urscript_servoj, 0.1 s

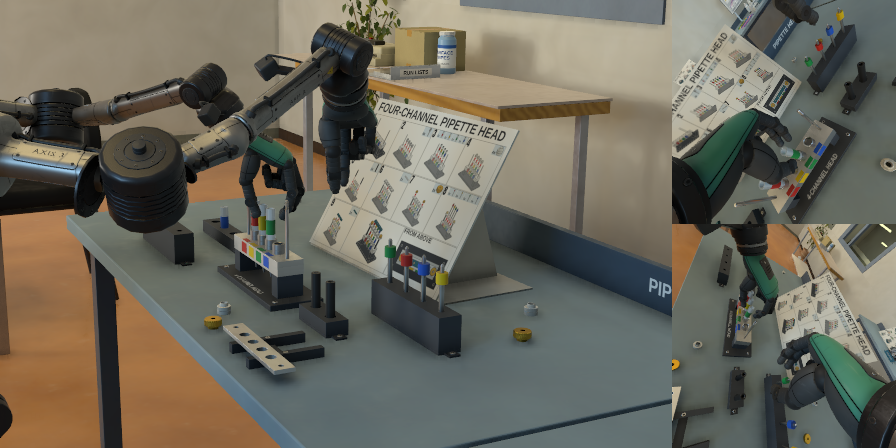R joints 83 41 -49 72 90 -85 -35, 612 -210 220, 1 1 -100, 49 87 1, 33, tips 15 23 124, 24 71 125, 6 71 125, -10 40 66, -22 39 60. L joints 80 22 -66 89 50 -77 35, 590 -9 134, 0 4 -100, -91 42 1, 28, tips 15 -25 124, 24 -68 126, 6 -69 125, -10 -40 65, -22 -39 59. Torso joints 229. Base. Camera -50 -1624 548, 41 88 -24, 91 -42 0
servoj([1.4514, 0.7180, -0.8492, 1.2594, 1.5741, -1.4789, -0.6064]) # right
rq_move(168) # right
set_thumb([0.015, 0.023, 0.124]) # right
set_index([0.024, 0.071, 0.125]) # right
set_middle([0.006, 0.071, 0.125]) # right
set_ring([-0.010, 0.040, 0.066]) # right
set_little([-0.022, 0.039, 0.060]) # right
servoj([1.3981, 0.3844, -1.1567, 1.5550, 0.8677, -1.3459, 0.6122]) # left
rq_move(181) # left
set_thumb([0.015, -0.025, 0.124]) # left
set_index([0.024, -0.068, 0.126]) # left
set_middle([0.006, -0.069, 0.125]) # left
set_ring([-0.010, -0.040, 0.065]) # left
set_little([-0.022, -0.039, 0.059]) # left
set_torso([0.229])
set_base([0.000, 0.000, 0.0000])

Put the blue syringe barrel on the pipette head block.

rq_move(167) # right
set_thumb([0.014, 0.023, 0.124]) # right
set_index([0.024, 0.070, 0.126]) # right
set_ring([-0.011, 0.040, 0.066]) # right
set_little([-0.021, 0.039, 0.059]) # right
servoj([1.4073, 0.3817, -1.1507, 1.5532, 0.8748, -1.3558, 0.6091]) # left
set_thumb([0.015, -0.026, 0.124]) # left
set_index([0.023, -0.068, 0.126]) # left
set_ring([-0.010, -0.040, 0.066]) # left
set_little([-0.021, -0.040, 0.059]) # left
set_base([0.000, 0.000, -0.0003])
